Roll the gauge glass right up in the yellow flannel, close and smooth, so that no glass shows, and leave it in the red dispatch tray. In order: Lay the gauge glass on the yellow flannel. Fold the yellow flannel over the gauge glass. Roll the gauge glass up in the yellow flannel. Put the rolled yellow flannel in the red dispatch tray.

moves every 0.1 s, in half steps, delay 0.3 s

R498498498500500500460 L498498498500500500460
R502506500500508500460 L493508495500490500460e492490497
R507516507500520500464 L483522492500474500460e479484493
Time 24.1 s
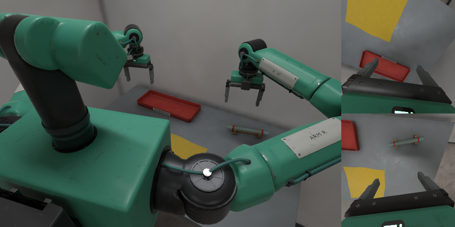C538 R568624421500600500596500471110e607580336 L458619463500600499404500528110e372584436

R511522509500528500500 L477532489500464500460
R513524512500530500500 L475532489500462500470
R513526512500530500500 L475536489500462500500
R513526512500530500500 L477534489500462498500
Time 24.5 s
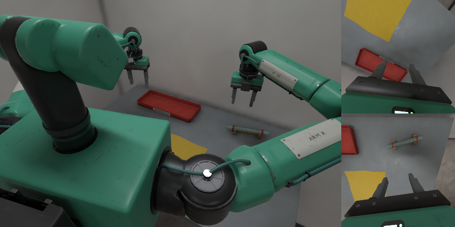C538 R570627422500600499591500459059e607581337 L456623462500600500401500512042e368582435

R513526512500528500500 L477534487500464498500
R513524512502528500500 L475534487500464500500
R513524512502530498500 L475534489500462500500
R513524510500530498500 L477534489500462500500
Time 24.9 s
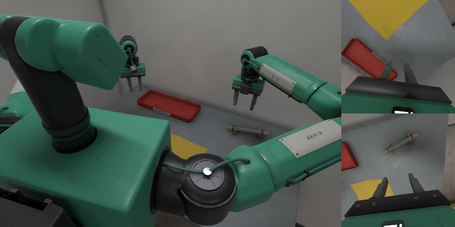C538 R573634425500600499580500440059e607583338 L451631460500600500401500484034e362586434

R513526512500528500500 L477534489500462500500
R513526512500528500500e497506510 L477534489500462500500
R513526512500530500500e497506510 L477534487500462500500
R513524512500530500500e497508510 L477532487500464500500
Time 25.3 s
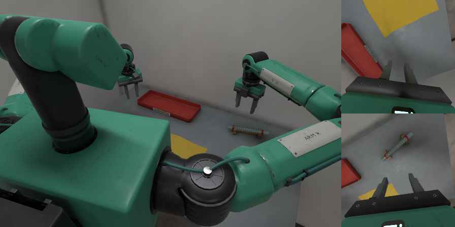C538 R576640428500600499565500424059e607586339 L446639458500600500410500457034e357590432

R515524510500530500500e494506513 L477534487500464500500
R515524510500530500500e494508511 L477534489500462500500e481520490
R513524512502530500500 L477534489500462500500
R513524512502528500500 L477532489500462500500
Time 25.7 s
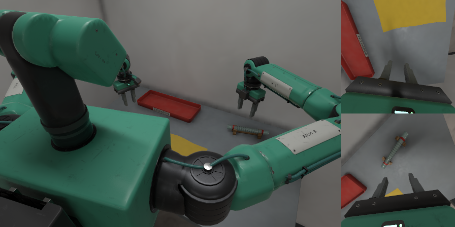C538 R579645430500600499548499413059e606587341 L442645456500600500423500436034e353592431

R513530510500528500500 L477538487500462500500e481530490
R513524512500530500500 L477532489502464498500e479530487
R513524512500530500500 L477532489500464500500
R513524512500528498500 L477532487500462500500
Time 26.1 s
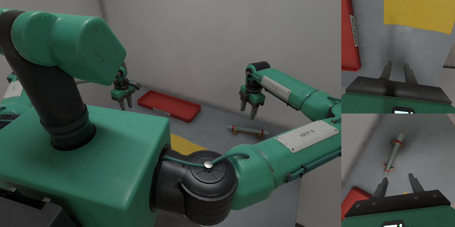C538 R583652433500600500525500403059e605590343 L437655453500600500448500415034e348598428

R515526510500528498500 L477534487500462500500
R515524512500530500500 L477534489500462500500
R513524512500530500500 L477534489500462500500
R513526512500528500500 L477534489500464500500
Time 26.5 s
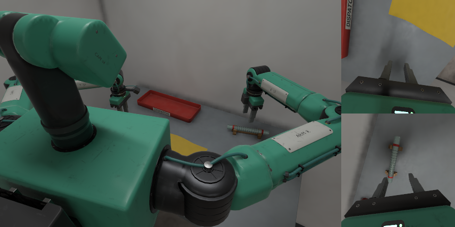C538 R586658436500600499503499400059e604592345 L432662451500600500474500403034e343602425

R515526510502530500500 L477534489500464500500
R515524510502530500500 L477534487500462500500
R509518507500522500500 L483524490502472500500
L493510495500488500500
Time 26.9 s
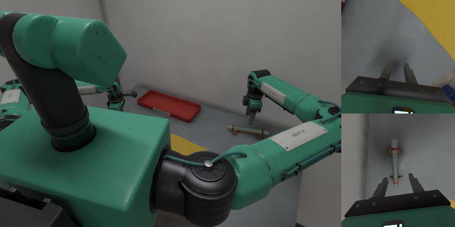C538 R589664439500600500481500402059e603595347 L428670449500600500502500400034e339605422

hold
hold
hold
hold
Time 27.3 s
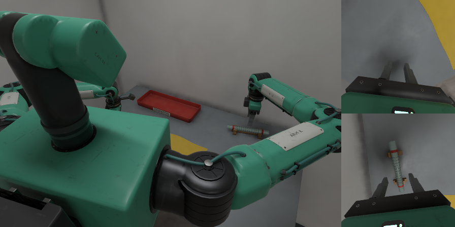C538 R591666440500600499471499404059e602596348 L425673448500600500515500401034e337607420

hold
R498496498 L499496496
R499494496e497494508
R499496496
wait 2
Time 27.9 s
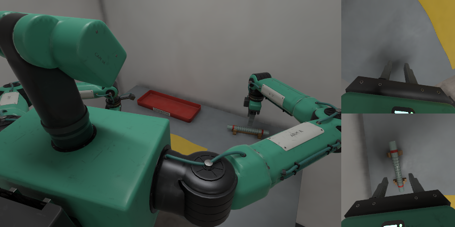C538 R591666440500600500471499404059e603596348 L425673448500600500515500401034e337607420

R500526500
R502556502
R502564500
R502552500
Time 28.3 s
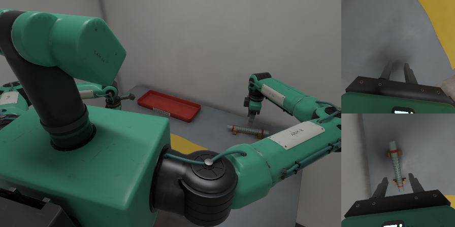C538 R591666440500600500471500404059e603595348 L425673448500600500515500401034e337606420

R500542498502502498500
R498532498 L498498498
R496518498
hold
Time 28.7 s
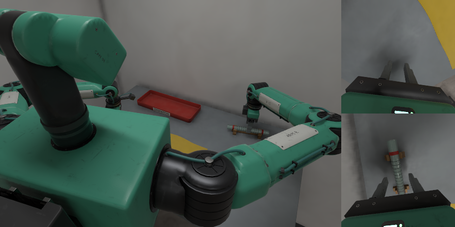C538 R591680440500600500471500404059e601601350 L426673448499600500515500401034e337606420

hold
hold
R500498498500500500460
hold
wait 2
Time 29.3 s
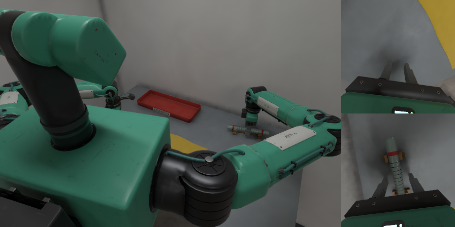C538 R591683440500600500471500404059e601602350 L425673448500600500515500401034e337606420

hold
hold
R492484497
R481460493
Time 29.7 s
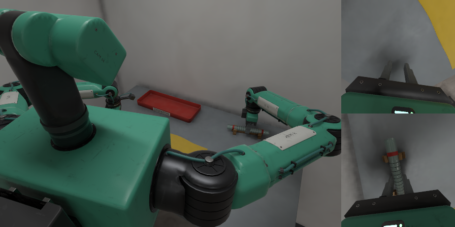C538 R591683440500600500471500404025e601602350 L425673448500600500515500401034e337606420

R461446491
R439452486500498500500
R417468483500494500500
R403482484500490500500
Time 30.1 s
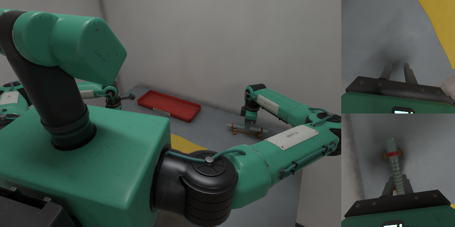C538 R587677440500600500471501404025e602600349 L426673448499600499515500401034e337606420

R394490480498486500500e489492521
R392496480498484500500
R392498480500484502500
R392498478500484502500
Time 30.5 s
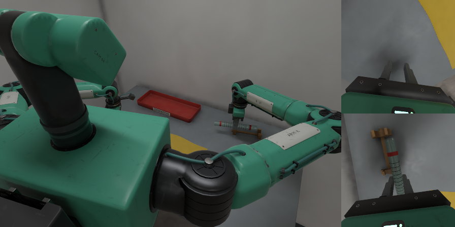C538 R567672436501600500477500403025e601598351 L425673448499600499515500401034e337607420

R392496478500484500500
R394498480500484500500
R394498480500484500500
R394498478500484502500e464504548
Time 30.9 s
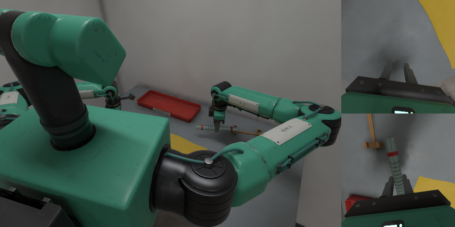C538 R543672432501600500489500401025e597598358 L425673448499600500515500401034e337607420

R394498478500482502500e457502553
R394498480500484500500
R394500480500484500500
R396500480500484500500
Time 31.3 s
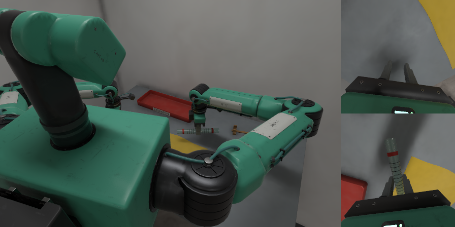C538 R520672428500600500502500400025e589599368 L425673448500600500515500401034e337606420

R400504479500486500500
R404508480
R408512482500496502500
R412514483
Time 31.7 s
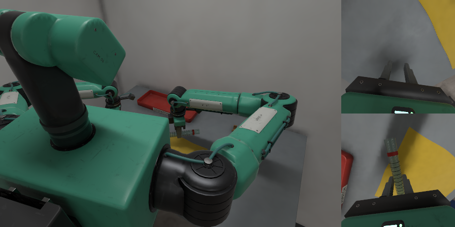C538 R497673425501600500513500401025e577601380 L425673448500600500515500401034e337607420

R433512485
R469506492
hold
hold
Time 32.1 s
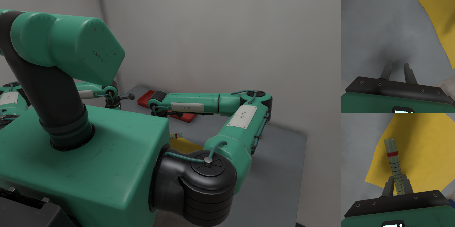C538 R480676422500600500515500401025e567604387 L425673448500600499515500401034e337607420

hold
hold
R502498498
hold
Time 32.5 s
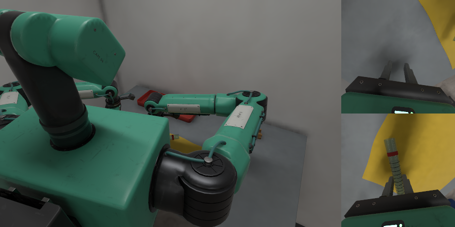C538 R478676421500600500515500401025e564606388 L425673448500600500515500401034e337607420

hold
hold
B499502497
B496508489
B492516477
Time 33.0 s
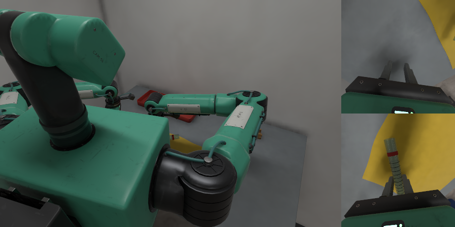C538 R478676421500600500515500401025e564606388 L425673448500600499515500401034e337607420

B488524465
B485532454
B482539444
B480545436
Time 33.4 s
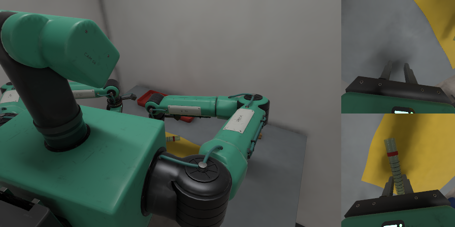C538 R479676418500600500509500400025e562606379 L428673448499600499508500400034e338607426

B479549430
B478552425
B477554423
B477554423
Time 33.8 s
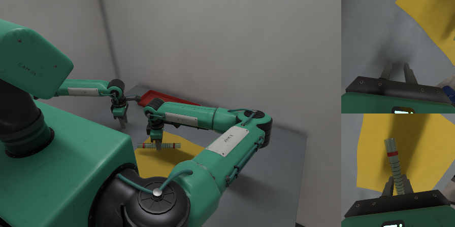C538 R479676408500600500490500401025e554606355 L434673447499600500490500401034e342607442

B477552425
B478549429
B480545435
B482540443
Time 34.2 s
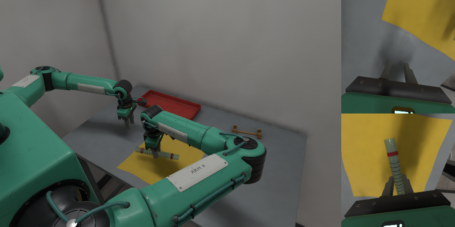C538 R477676397500600500467500406025e537606327 L442673445499600500467500406034e352607461

B485533453
B488526463
B492517474
B496509487
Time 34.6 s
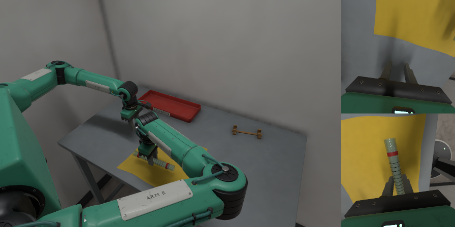C538 R473676388500600500451500413025e521606309 L447673442499600500451500413034e362607474

hold
hold
L498498498500500498500
hold
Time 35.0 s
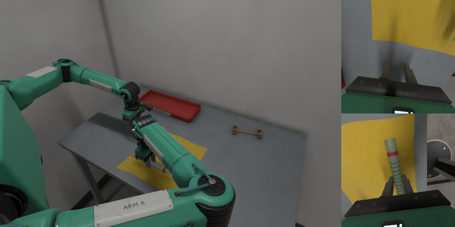C538 R472676386500600500447500415025e516606305 L449673441499600500447500415034e365607477

hold
hold
hold
R501502496
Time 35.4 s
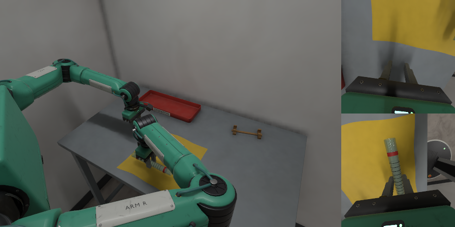C538 R472676386500600500447500415025e516606305 L449673441500600500447500415034e364607477

R503520494500502500500
R505538493500504500500
R505542493
R503534494
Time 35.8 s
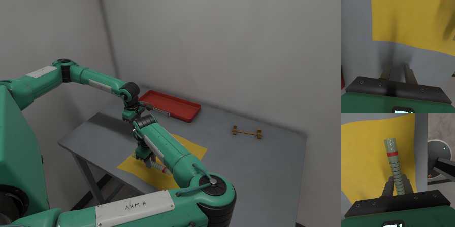C538 R473678386500600500447500415025e516607305 L449673441500600500447500415034e364607477

R501518496
hold
R498498498
hold
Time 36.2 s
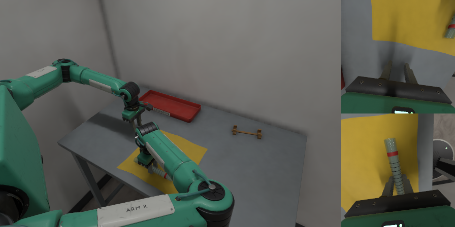C538 R473686385500600500446500416025e515611304 L449673441500600500447500415034e364607477

R500498498500500500510
hold
hold
hold
R501496494 L495498491
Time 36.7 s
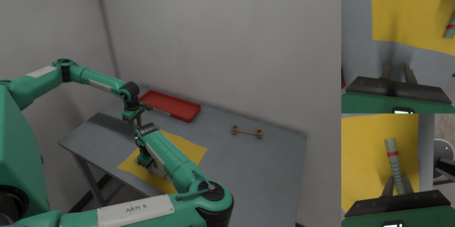C538 R473686385500600500446500416035e515611304 L449673441500600500447500415034e364607477

R514478486 L481500459
R528462473 L466502423
R538462458 L460504406
R541476445 L458504404
R545488435 L460504404500502500500
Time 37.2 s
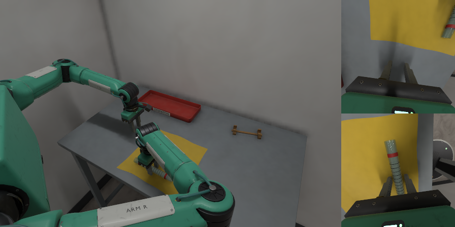C538 R476683384500600500446500416035e517608301 L446673436500600500447500415034e364608477

R545496431 L462506406
R543502429 L472508406e550522486
R539506430 L482512403
R532512440 L493518410
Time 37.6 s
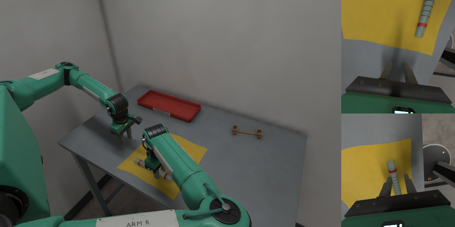C538 R485678372500600500446500416035e520605285 L438675415501600500446501416034e369612475

R521520450 L502524424
R506526467 L503532448
R496528481e497510490 L500536470
R495526493e498510500 L498534488
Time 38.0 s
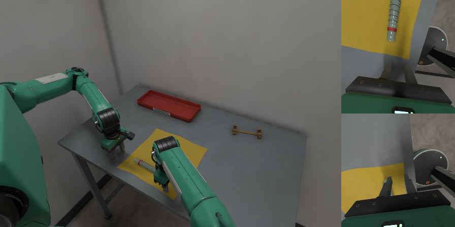C538 R492680359500600500446500416035e521605273 L435677398501600500446501416034e379617472

R496522498e500506502 L498528498
R496512498e500506502 L500516500
L498504500
R498504498500500500500
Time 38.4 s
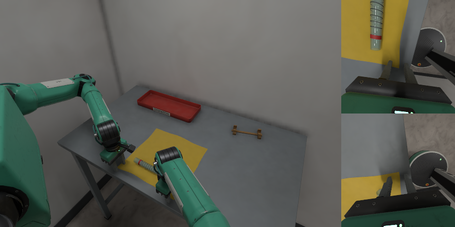C538 R493686354500600500446500416035e521607269 L435685390500600500446500416034e385624468

hold
R498504498500500500465 L498502500500500502466
hold
hold
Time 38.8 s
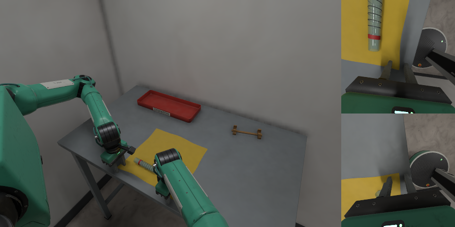C538 R493687354500600501446501416035e520607269 L435686390501600501446501416034e385624467

hold
hold
hold
R500502498 L498500500
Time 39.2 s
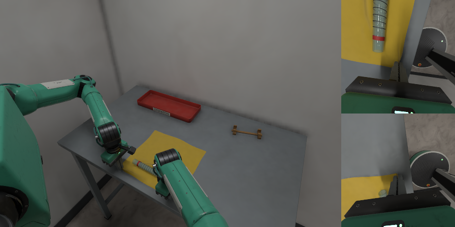C538 R493687355501600501446501416002e520607269 L435686390500600501446501416002e386624467

R505482507 L503480508
R512462518 L509460521
R518454529 L516454532
R524460535 L521460539
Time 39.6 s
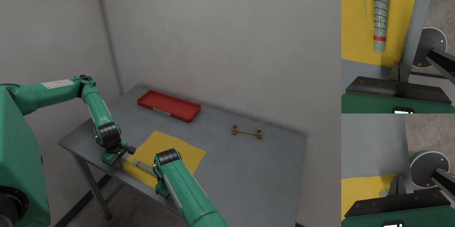C538 R493687355500600501446501416002e521606269 L435686390500600500446500416002e385624468

R529470542 L525472544
R531482544 L526484546
R529494544 L526494548
R527502542500500500500 L526502546
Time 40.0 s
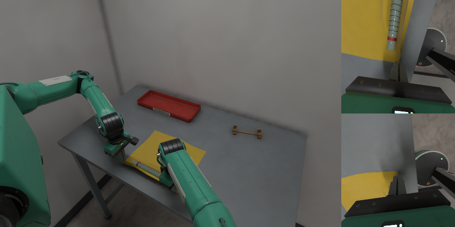C538 R497679360500600500446500416002e521603272 L439678396500600500446500416002e384619470

R524512535 L521512537
R517518526 L515518526e496494503
R510524513 L508524515e498502500
R503528504 L503528506e498512498
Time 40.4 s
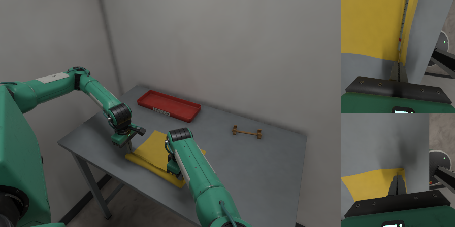C538 R504678371499600500446500416002e521603282 L446677408500600500446500416002e380615472

R497530494 L495530493e501516496
R492524487 L490528487
R494514487 L491516489
L495506493500500500500
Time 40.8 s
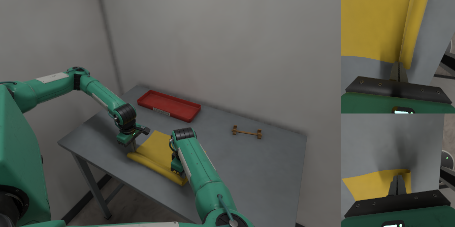C538 R506684374500600500446500416002e520606284 L448682411500600500446500416002e380617472

L496500498
hold
hold
R505494507500500500518 L503496508500500500518
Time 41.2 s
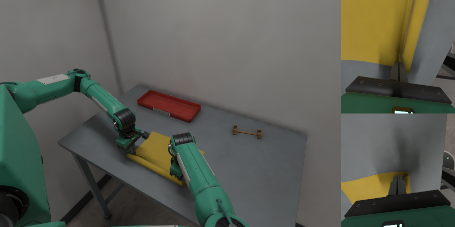C538 R505686373500600500446500416002e520607283 L447685409500600500446500416002e380618471

R512488518 L510488517
R513474522 L513474522
R511464522 L513464522
R506472513 L506472513
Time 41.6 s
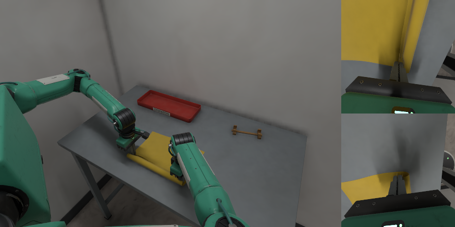C538 R506686374499600500446500416018e520607285 L448685410500600500446500416019e379617472

L502488502
R498496498
hold
L498498498
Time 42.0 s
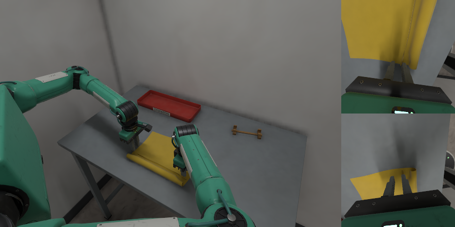C538 R508681378500600500446500416020e520605287 L450680414500600500446500416020e379614473

hold
R518496486500500500540 L508492497507500495540
R553488462500500500540 L525482495520500488540
R580480446500500500539 L537474491526500483540
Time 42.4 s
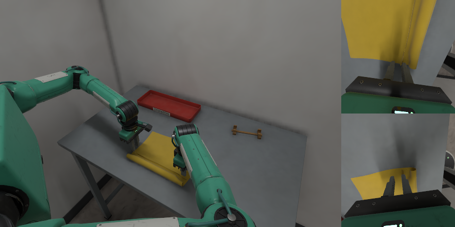C538 R508680378500600500446500416020e520605287 L450679414500600500446500416020e379614473

R586480441e505480444 L541470491529500482540
R584480442e504478452 L541470493531500482540
R582478444 L539470493531500482529
R582478444500500498500 L537470493529500480500
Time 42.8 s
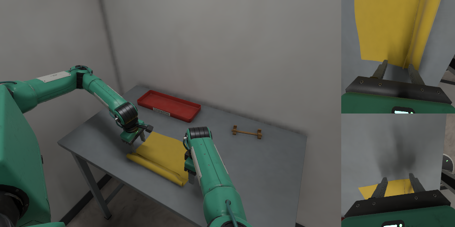C538 R521678369499600500446500416062e521603280 L456676413509599514447517417070e384613471

R584478444 L537470493529500480500
R564484456 L534474488531500482500
R529492478 L528478483531500482500e562480470
L523482481529500482500e565468466
